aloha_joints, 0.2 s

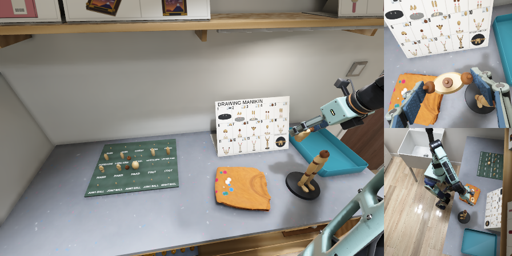R joints 53 14 14 102 28 52 -73, 499 -248 1101, 47 16 -87, 32 -95 -1, 86. Torso joints 344. Base. Head 3 39. Camera 6 139 1492, 78 4 -63, 5 -100 0
[0.932, 0.240, 0.252, 1.774, 0.489, 0.913, -1.276, 0.62, 0.344, 0.000, 0.000, 0.000, 0.050, 0.680]

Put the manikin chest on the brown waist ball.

[1.034, 0.316, 0.264, 1.670, 0.469, 0.988, -1.342, 0.55, 0.345, 0.000, 0.000, 0.000, 0.052, 0.680]
